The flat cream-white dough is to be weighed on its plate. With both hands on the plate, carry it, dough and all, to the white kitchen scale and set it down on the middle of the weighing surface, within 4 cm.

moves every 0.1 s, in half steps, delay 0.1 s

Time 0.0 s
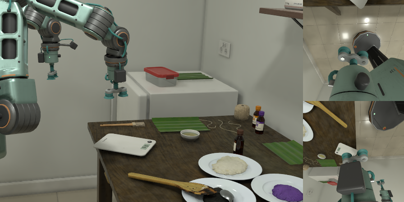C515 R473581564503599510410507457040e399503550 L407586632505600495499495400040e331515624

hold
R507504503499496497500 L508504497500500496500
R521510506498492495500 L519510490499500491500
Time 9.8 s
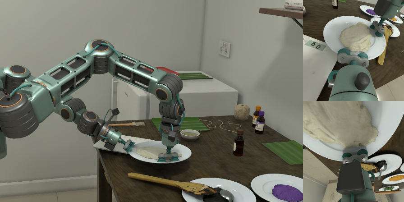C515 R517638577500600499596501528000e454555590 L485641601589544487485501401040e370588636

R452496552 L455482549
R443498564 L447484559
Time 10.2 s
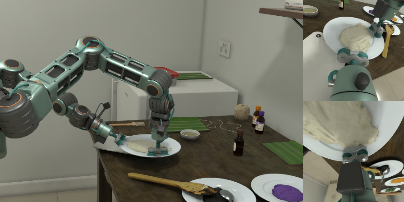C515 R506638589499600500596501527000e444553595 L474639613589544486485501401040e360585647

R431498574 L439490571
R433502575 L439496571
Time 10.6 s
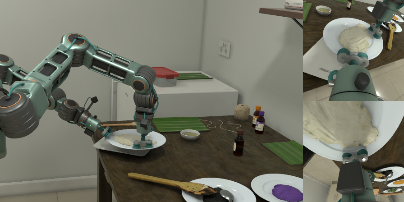C515 R492639604500600499596500527000e430552600 L461638628589543486485500401040e346583657

R438508566e467462492 L443510566
R451512554e483468489 L451516554
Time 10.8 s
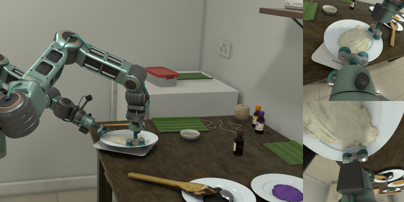C515 R487640610501600499596500528000e427550600 L456639634589543486485500401040e342582659

R465518540e495480492 L463522539
R481518523505498504500e505490493 L479526522
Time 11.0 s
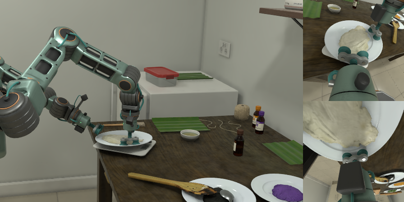C515 R482642616501600499596500528000e424547599 L451642640589543486485500401040e335584663

R491518507501498503500e508498497 L492522510
R498516499494500500500e507500498 L499516502
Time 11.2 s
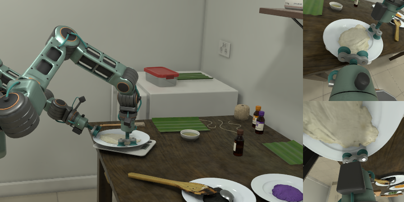C515 R481644617500600499596500528000e424547599 L450643641589543486485500401040e334584663

R499514497486500497500e504500500 L498510499
R501510498488498498500e502502501 L482504502
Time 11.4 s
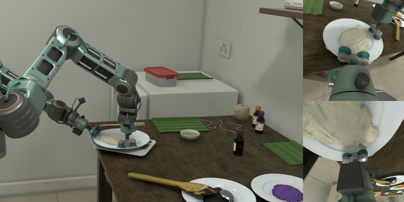C515 R481645617501600497596500528000e425547599 L450644641589543486485500401040e334586663

Re499506502 L469502503
Re497506503 L475506503
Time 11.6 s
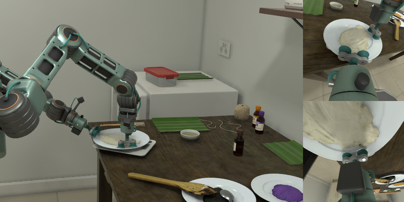C515 R481645617501600495596500529000e426546598 L448643641589543486485500401040e333585664

R501508498496500499500 L488508504
hold
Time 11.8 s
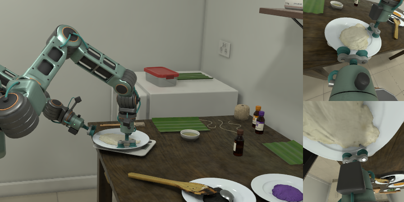C515 R480645617501600494596500528000e426546598 L445644642589543486485500401040e330585665

hold
L502500501
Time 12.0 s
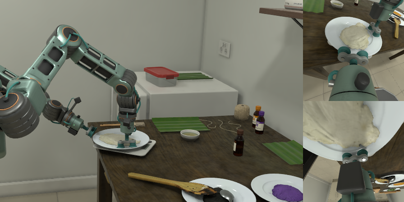C515 R481645617501600494596500528000e426546598 L445644642589543486485500401040e330585665

hold
hold
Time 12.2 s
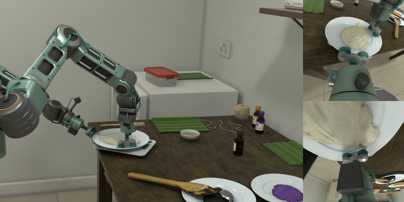C515 R481645617501600494596500528000e426546598 L445644642589543486485500401040e330585665

L504500501
hold
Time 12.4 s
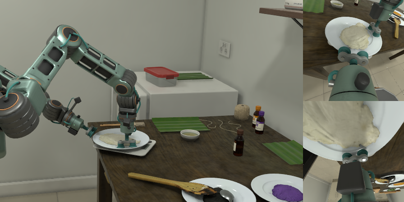C515 R481645617501600494596500528000e426546598 L445644642589543486485500401040e331585665

hold
hold
